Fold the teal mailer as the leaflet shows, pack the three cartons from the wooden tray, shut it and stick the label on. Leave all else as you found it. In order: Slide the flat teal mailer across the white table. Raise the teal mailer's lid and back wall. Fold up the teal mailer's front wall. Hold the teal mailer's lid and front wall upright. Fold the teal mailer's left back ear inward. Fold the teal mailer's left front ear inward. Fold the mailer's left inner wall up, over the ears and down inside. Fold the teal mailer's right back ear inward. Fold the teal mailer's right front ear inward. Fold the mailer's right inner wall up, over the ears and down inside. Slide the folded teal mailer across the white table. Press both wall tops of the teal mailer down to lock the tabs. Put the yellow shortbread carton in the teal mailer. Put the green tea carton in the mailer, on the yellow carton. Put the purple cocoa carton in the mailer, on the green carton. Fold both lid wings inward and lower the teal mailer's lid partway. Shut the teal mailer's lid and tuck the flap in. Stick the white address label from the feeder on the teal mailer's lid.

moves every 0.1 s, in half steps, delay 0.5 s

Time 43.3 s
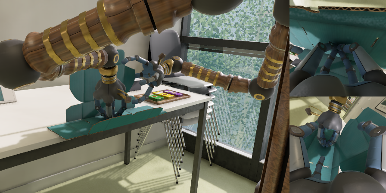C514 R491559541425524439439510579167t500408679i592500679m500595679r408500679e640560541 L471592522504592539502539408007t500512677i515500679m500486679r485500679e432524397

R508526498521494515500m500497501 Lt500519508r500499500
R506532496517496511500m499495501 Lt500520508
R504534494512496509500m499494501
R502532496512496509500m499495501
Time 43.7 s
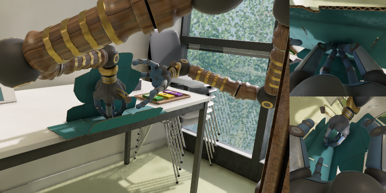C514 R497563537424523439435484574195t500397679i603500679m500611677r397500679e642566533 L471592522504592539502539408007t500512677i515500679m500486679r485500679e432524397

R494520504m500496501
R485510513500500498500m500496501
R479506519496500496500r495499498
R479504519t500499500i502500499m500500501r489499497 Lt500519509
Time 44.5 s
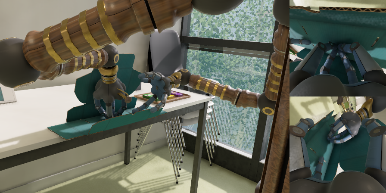C514 R497573539424522439436461566189t500396679i604500679m500604679r404501681e639569530 L471592522504592539502539408008t500513677i515500679m500486679r485500679e432524397

R490484508m500501500r484500495
R490486508t500502501r486500495
R494496506
R498508502t500503501r493500497
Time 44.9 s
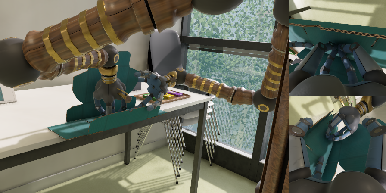C514 R494572542424522439435463567192t500394678i605500679m500605679r401500680e637567534 L471592522504592539502539408008t500513678i515500679m500486679r485500679e432524397

R500516500t500503501r494500497
R498518498t500503501r493500497 L502510496
R498514498t500503501r491499497 L504502498
R496508496498500500500t500503501m501500500r489497496 L506490500498502498500
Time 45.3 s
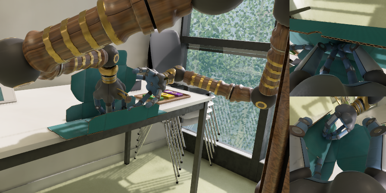C514 R492569544424522439435464567194t500392678i606500679m500606679r390500678e636565537 L471592522504592539502539408008t500513678i515500679m500486679r485500679e432524397

R496506496r486496496 L506482500
Rr485496495 L502478496500502500500t500515505i503500500m500497500r497500500
Rr484495495 L479472481500502500500t500515502i508500500m500491500r492500500
Rr483495494 L454464462t500510498i514500500m500486500r487500500e482474453
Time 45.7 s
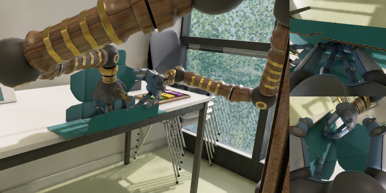C514 R492571544424523439435464567193t500394679i606500679m500606679r397503679e636566536 L471592522504592539502539408009t500514678i515500679m500486679r485500679e432523398

Rm500499500r482494493 L439462447500500498500t500502495i515500500m500484500r485500500e479468435
Rr482494493 L433464441502498496500t500495494e484476425
Rr481494493 L435478445503494484500e496498416
Rr480494492 L442492451505490474500
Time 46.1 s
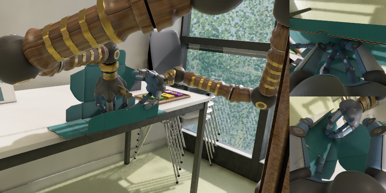C514 R492572545424523440436464567192t500394679i606500679m501606679r399502680e636566536 L472588522504592538501538408029t500533685i516500679m500484679r484500679e430521397

Rm499500500 L444498453505486470500
Rt500503500r479493492 L444498453504486468500t500499500
L444498453502486468500
Rt500502500r478493491 L444498453502486468500e520520449
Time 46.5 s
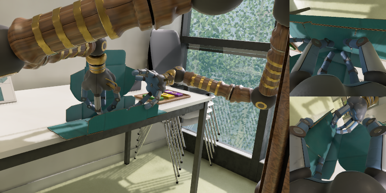C514 R492571545424523440436464567191t500394679i606500679m500605679r398502680e636566536 L458580511506592540503539408047t500535680i531500679m500468678r469500679e428517379

Rr478493491 L444498453500488468500
Rr477493490 L442498457501488470500
Rm501501499 L435502471501492476500
Rm501501500r476493490 L429504485499496484500
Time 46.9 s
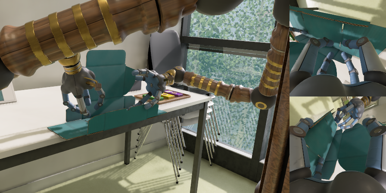C514 R492571545424523440436463567191t500395679i606500679m499605679r398501680e636566536 L447579500523586545522540411047t500533679i532500679m500467679r468500679e432523363

Rr476493490 L454502496
Rm501500500r475493490 L486500501500498500500e494494504
R500508496r475493489
Rt500502501m501499500r474493489
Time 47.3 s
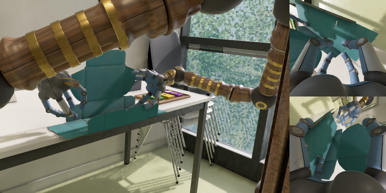C514 R492571545424523440436463567191t500395679i606500679m499605679r397501680e636566536 L435579490538578549539535415046t500533679i532500679m500467679r468500679e436527355

hold
Rr474493488
Rr473493488
L502500502
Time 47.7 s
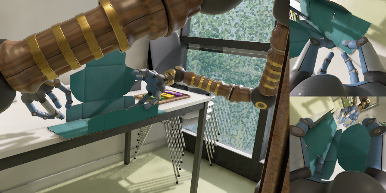C514 R492571544424523440436463567192t500395678i606500679m500606679r397501680e636566536 L426579489541576550542533415046t500533679i532500679m500467679r468500679e436527356

Rm500499501r472493488
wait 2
Rt500498500i503500500m500503500r468492485 L492512532
R498508496494500496500t500497500r467492485 L485524563
R496508498m500503500r467492485 L499526564
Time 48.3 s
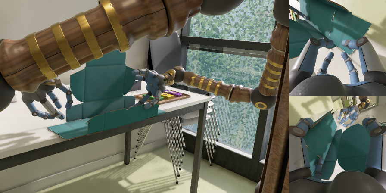C514 R492571544424523440436463567192t500395679i606500679m500606678r397500679e636566536 L427579489541576550542533415046t500533679i532500679m500467679r468500679e435527357

R498508498t500499501r467492484 L519520551e496502544
R498506496r466493483 L534514538
R498508496494500498500t500501501r466493482 L537512526502498502500
Rr466494481 L538512498510492508500
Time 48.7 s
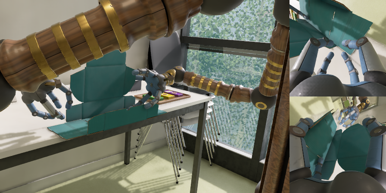C514 R492571544424523440436463567195t500393679i608500679m500608679r395501679e636566536 L425581494541576550542533415046t500533679i532500679m500467679r468500679e434528364

Rt500502500r466494481 L536510468521486515500
Rm500499500 L542508458529482517500e557558393
Rr465494480 L548504468529484517500m500501500
Rt500502500 L549502482519498519500
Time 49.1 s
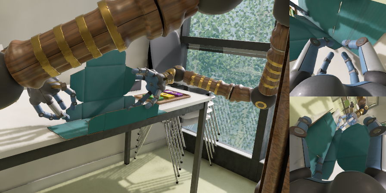C514 R491570544424523440436464568195t500389679i609500679m500610679r394499681e636565536 L429585504541576550542533415046t500533679i532500679m500467679r468500679e434529371

R500512500494500496500t500502501 L548500494507512522500
R500512500t500502501r466494481 L542500504499520522500m502502500
Rt500503501r466493481 L539498512495524522500m503501500
Rt500503501m500499500 L535498524493526524500m505501500
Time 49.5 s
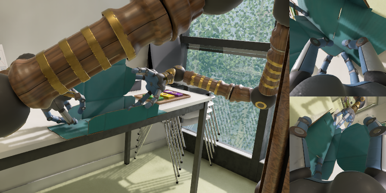C514 R491570544423523440436464568195t500390678i609500679m500609679r393500680e636566536 L437587499527571565546550427047t500533679i532500679m499466679r467500679e446541350

L532498532491524526500m506501500
Rt500503501 L524498539487520529500m507500501
Rr465493480 L516496545487516531500m505498501e456454580
L506496550491510524500
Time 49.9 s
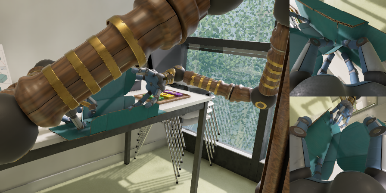C514 R491570544424523440436464568195t500390678i609500679m500609679r392500679e635566536 L446587499520572567530560426046t500533679i532500679m496467679r467500679e446540350

L500498548493506514500m501497501
L497500530496504506500
L498498510m499497501
Rt500502501m500500501 Lm498497500
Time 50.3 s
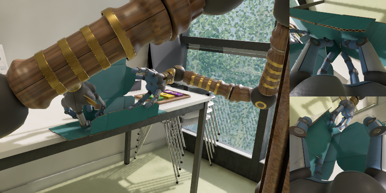C514 R491570544424523440436464568195t500391679i609500679m500608679r392500679e636565536 L451587506515580558505558419043t500533679i532500679m502470678r467500679e437532363

Rr465493481 L502498494m497498500r499500500
L503500472504494492500m497498500
L499502446507490482500m497499500
L485500441509490478500
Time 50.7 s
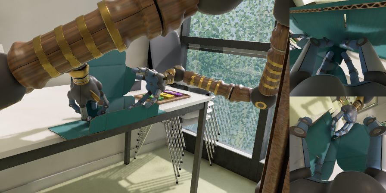C514 R491570544424522440436464568195t500392679i609500679m500608679r392500679e636566536 L451587514510584554496554416045t500533679i532500679m504468679r468500679e434529372

L473498449509490478500e525516431
Rt500501500 L470498455507488478500m500501500
Rm500500499 L470498459505488480500
L483498475503494488500
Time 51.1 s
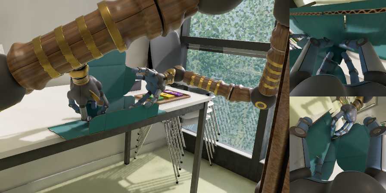C514 R491570544423522440436464568195t500392679i609500679m500609679r392500679e636566536 L452587510512582556500556417047t500533679i532500679m501466679r467500679e437532364

Rr465492479
hold
Rt500501501 L500500500500500500500
hold
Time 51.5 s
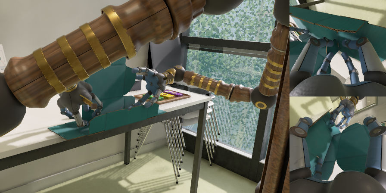C514 R491570544423522440436464568195t500392679i609500679m500609679r392500680e636566536 L447586499520576562517560422047t500533679i532500679m500466679r467500679e443536350

L498498492498502500500t500497500i498500500m500503500r502500500
Rm501500500r464492480 L480486463494510504500t500492500i492500500m500508500r508500500
Rt500501500 L467474430492516508500t500488500i488500500m500512500r512500500e486450457
L482474415492516508500t500497500i497500500m500503500r503500500
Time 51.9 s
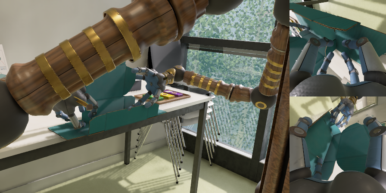C514 R491570544423522440436464568195t500391679i609500679m500609678r392500679e636566536 L445586497521574564520560423046t500533679i532500679m500467679r467500679e444536348

Rm500500501 L508484416494512506500t500492497i488500495m500512495r512500495
L540498418t500498500i497500500m500503500r503500500
Rr464492478 L564504425498502500500t500496499i495500498m500506498r505500498e539500430
Rm500498500 L574508448t500488494i483500491m500517491r517500491
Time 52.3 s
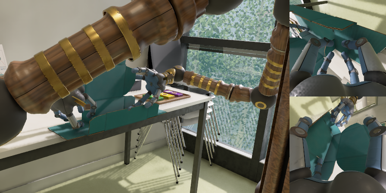C514 R491570544424522440436464568195t500391679i609500679m500609678r392500679e636565536 L442585491523576561516559421036t500527679i528500679m500471679r471500679e443531343

Rm500498500 L573510476t500500501i500500501m500500501r500500501
L569510517t500498499i497500499m500503499r503500499
L560508545t500498499i496500498m500504498r504500498
L534504546t500503502i505500503m500495503r495500503
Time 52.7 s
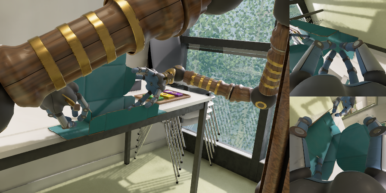C514 R491570544423523440436464568195t500390679i609500679m500610679r392500680e636566536 L447582472524579557508557418021t500520678i520500677m500480678r480500678e449528328

Rt500502500 L504500534
L475496525t500505503
Rm499500500 L463496524
Rm499501500 L462498532m500496502
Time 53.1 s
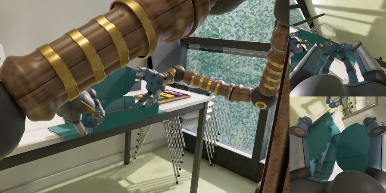C514 R491570544423522440436464568195t500391679i609500679m500608679r391500679e635566536 L462584471524579557508557418010t500516676i514500675m500486675r486500675e451533329

Rt500499500 L468498540m500496502
L476496547m499495502e474492547
L488496551m499495502
L501498552500500500500m499494502
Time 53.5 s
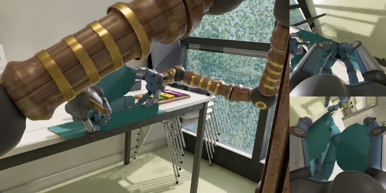C514 R491570544423522440436464568195t500392679i609500679m500608679r392500679e635566536 L461584478524579556508556418017t500519679i519500678m500483678r481500678e448533335

Rm501499500 L513498551498500500500
L522498547494502496500m500494503
Rr464492479 L534500544492504490500i506495503
L548504538489506489500i508495505m505491505
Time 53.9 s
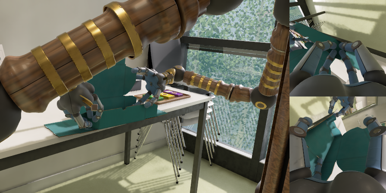C514 R491570544423522440436464568195t500391679i609500679m499609679r391500679e635566536 L454584487524579556508556418018t500520679i519500679m500482678r480500679e442532345

Rr468490481 L555506529490504491500i511488506m505488506
Rr471488482 L543506520494502494500i511486506m506486507
Rr473487483 L523504511i514484508m507488506
Rm500500501r474486484 Li516482508m508487506
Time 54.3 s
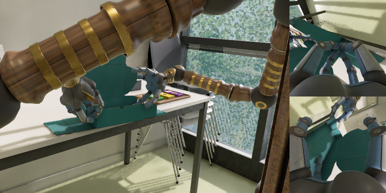C514 R492569545423524441436464568195t500391679i609500679m500609679r388502677e636565537 L455583496527580553508553415015t500520679i513508675m495485676r480500679e438531357

Rr475485486 L508504510i517481508m509488505e500502504
Rr477484486 L490502500506498504500i519479509e503500486
Rr478484487 L469500489510496508500i519478509m508491503e508504466
Rm501499500r479483487 L461498478512494509500i517478507e515508447
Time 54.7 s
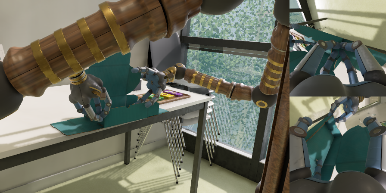C514 R492569546423526442437462567195t500391679i609500679m500609679r385504676e637564537 L463584499533582547509547412018t500521680i512511674m495483677r480500679e436531363

Rr479482487 L456494466514492509500t500502500i515481504m497503498r497500500e521506437
Rr479482488 L438488459515492511500t500508500i516487501m495500497r492500501
Rm500499500r480482488 L416486454515494511500t500513500i517496498m495494497r487500500
Rr481481489 L418486452514494507500t500516500i508508496m498487498r483500500
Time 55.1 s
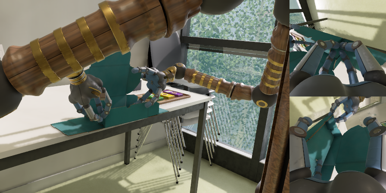C514 R492569546423526442437462567195t500391679i609500679m500609679r385504677e637564537 L460584498532582548508549413027t500520679i519507678m503474682r480500679e437530359

Rr482480489 L434484451516492505500t500517500i506511497m499483500r482500500
Rr483480489 L472482451522488497500t500518500i507511498m500482500r481500500
Rr483480490 L506480452527486489500t500518500i512507499m500482500r481500500e580548420
Rm499501499r484480490 L520478451531486484500t500517500i516504499m500482500r481500500e594554423
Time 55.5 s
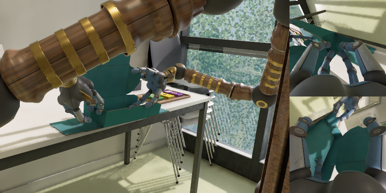C514 R492569546423526442437461567195t500391679i609500679m501609679r386503677e637564537 L448582491523578558507558419033t500525679i538486683m502473680r476500679e442531345

L520478451531488482500t500517500i518502500m500482500r482500500
Rt500502501r485480491 L522480453531490480500m500487500r487500500
L520480457529492483500
Rr485482491 L513486475517496489500
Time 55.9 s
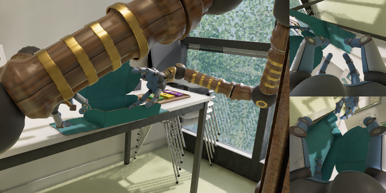C514 R492570546423526442436461567195t500390678i609500679m500608679r388501677e637564537 L437578480517569570512569429074t500547679i548497679m500454679r454500679e456537328

Rr485482492
Rr486482492
Rm500500501 L500502500500500500500
Rr485483492
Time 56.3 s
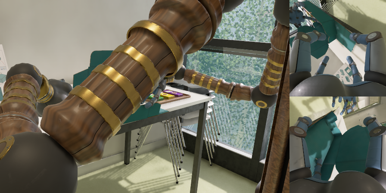C514 R492570546423526442436462567195t500390679i609500679m500609678r389500678e636565537 L442573470517548586528582449112t500566679i566500679m500435679r434500679e479550316

Rt500502500
Rr485483492
Rm501499500 Lt500499500i499500500m500501500r501500500
R498510490r485484492 L502502502496502502500t500493500i493500500m500507500r507500500
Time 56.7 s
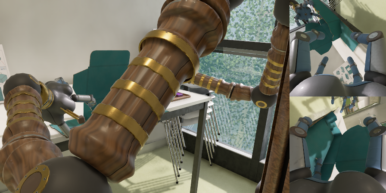C514 R492570546423525441436462567195t500391679i609500679m500609678r390499678e636565537 L443571469518543589531583454115t500567679i567500679m500433679r433500679e481551316

R498508490 L504504506492504504500t500488500i488500500m500512500r512500500
R500506492r485485492 L504506508490504504500t500488500i488500500m500512500r512500500
R502504494 L504506508488504505500t500487500i487500500m500512500r512500500
R502502496t500502501r486487492 L504506508488504505500t500487500i487500500m500513500r512500500
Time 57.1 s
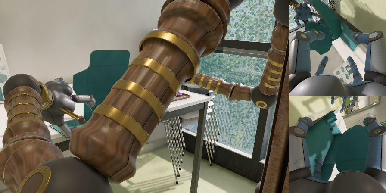C514 R492570546423525441436462567195t500392679i609500679m500609679r391498679e636565537 L443571468518543589531583454115t500567679i567500679m500433679r433500679e482551316

R502500496r486489492 L506506510490504504500t500487500i487500500m500513500r512500500
R502500498r487489493 L508506510490506504500t500487500i487500500m500513500r512500500
R504500500t500502501r488490494 L506506508488506505500t500487500i487500500m500513500r512500500
R504502502492502496500r490491494 L506508508488506505500t500487500i487500500m500513500r512500500
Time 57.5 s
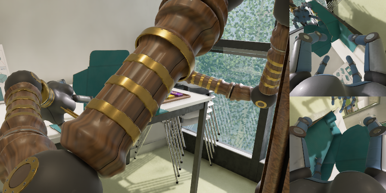C514 R491569546423525441436463567195t500391678i609500679m500609679r390497679e636565537 L443573470519548586527581448091t500555679i556500679m500444679r444500679e476547317

R504504504494504496500m499500500r491492495 L506508508490506504500t500487500i487500500m500513500r513500500
R506504504496504496500 L506508508490506504500t500489499i486500499m500514499r513500499
R506502506496504496500r491495496 L506506508490504504500i493500499m500507499r513500499
R506504506496504496500r491497496 L506506510490504504500i493500499m500507499r506500499e465476520
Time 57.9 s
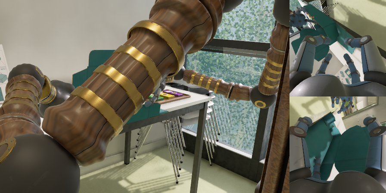C514 R491568546424523440436464568195t500391679i609500679m500609679r388493677e635565537 L444575471521556580523577441058t500538679i540500679m500460679r458500679e468543319

R504504506r492499497 L504508510488506505500r505500500e463476522
R504506504498504498500r491500496 L506508510488508503500t500497499i495500498m500505498r503500498e465480526
R504510502r491501496 L506508508490506502500t500500501i499500500m500501500r500500501
R504512500r491502496 L506506508490506504500t500499500i498500499m500502499r502500499
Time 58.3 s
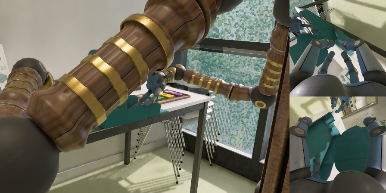C514 R492568547423522441437466570195t500391679i609500679m500609679r389490677e636565536 L445577473522563575518573434027t500522679i524500679m500475679r474500679e462540322

R502512500m501500500r490502496 L506506508490506504500t500496498i492500497m500508497r508500497
R500514502r489502496e500496506 L504508510488506503500t500501500i501500501m500500501r501500501
R500516502r488503496e500498506 L504508510488506503500t500502501
R500516500t500500501r487504495e496504498 L506508510490508502500r496500502
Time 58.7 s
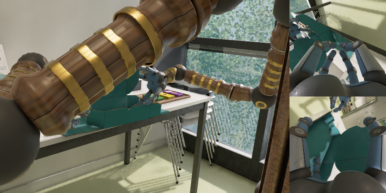C514 R492569548421522442438467572195t500392679i609500679m500609679r391492679e637566535 L446579475524569568513567427019t500519678i519500678m500481678r480500678e455535327

R500514498t500500501r483505493 L506508510490506502500
R498510498t500501500r480504492 L521508521492504502500
Rr478503491 L544510538
Rr476500490 L544508544
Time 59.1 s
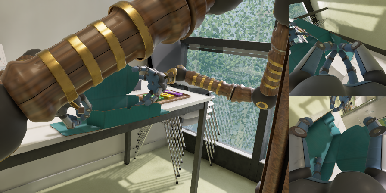C514 R493570548421523442438469572195t500392679i609500679m500609679r395496680e637565536 L447581477526575561508561421015t500518678i517500678m500484678r483500678e448531333

Rm499500500r475500490 L524502541
Rr474500489 L502498540e484498541
Rr472500488 L490498541e482494541
Rr471499487 L490496541
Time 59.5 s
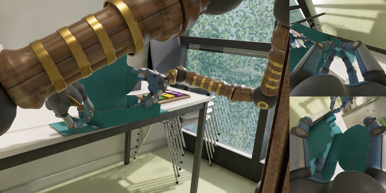C514 R493571548421523443438468572195t500391679i609500679m500609679r399501681e637565536 L450583481527579555504556417019t500520679i520500679m500481679r480500679e444530340

Rr470499487 L500496542
Rr469499486 L508498544500500500500m500499500
Rm501500500r468499485 L516498543498502498500
Rr467499484 L522498537494502494500
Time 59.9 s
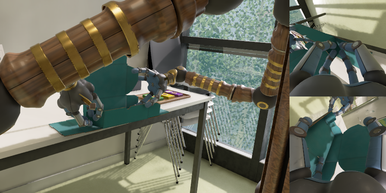C514 R493571548421523443438468572195t500391679i609500679m500609679r398501681e637565535 L454584490527579555504556417020t500520679i520500679m500481679r480500679e440531349

Rt500500499r466499483 L532500532490504491500i501498500
Rr465498483 L539502524490504492500e486490551
R498510500t500501500r464498482 L545502514490504492500i503499501e490492537
Rr463498481 L532502504
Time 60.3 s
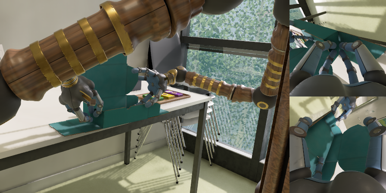C514 R493571548421523443439468572195t500392679i609500679m499609679r398501681e637565535 L454584499528579554504555417020t500520679i519501679m500481679r480500679e437531359

L514500499498500498500
Rt500503502r462497480 Li503500502
Rr461497479 L500500500
Rr460497478
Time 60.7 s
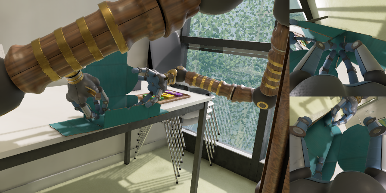C514 R493571548421523443438467572195t500390678i609500679m500609679r397501681e637565535 L461584506534581547504549413020t500520679i518500678m500480679r480500679e434529369

Rt500504502
Rr459496477 Li501501500
Rr458496476 L486500493504500504500
Rt500504501r458496476 L463498484508498508500i501502500
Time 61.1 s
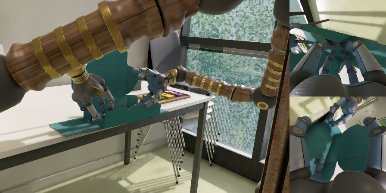C514 R493571548421522443438467572195t500389678i609500679m500609679r397501681e637566535 L464584506536581546505547412020t500520679i520499679m500480679r480500679e434529370

Rt500504501r457496475 L455496472510496509500
L456494466512494509500t500501500m500499500r499500500e511502441
Rr456496474 L442492461512494509500t500506500i507501499m500493500r493500500
Rr456496473 L418488460513496511500t500512500i512500499m500488500r488500500
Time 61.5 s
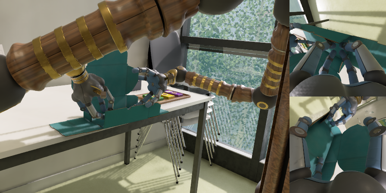C514 R493570548421522442438467571195t500390679i609500679m500609679r396501680e637566536 L463584506536581546505548412021t500520679i521499680m500480679r480500679e434530369

Rr455496473 L414486460514494509500t500516500i516499500m500484500r484500500
R498514504 L424484458516492505500t500517500i517499500m500482500r482500500e527508437
R498514504t500502500r455496473 L458482456520490497500t500517500i518500500m500481500r481500500e543524428
L494480454525488489500t500517500i518500500m500481500r481500500e568548421
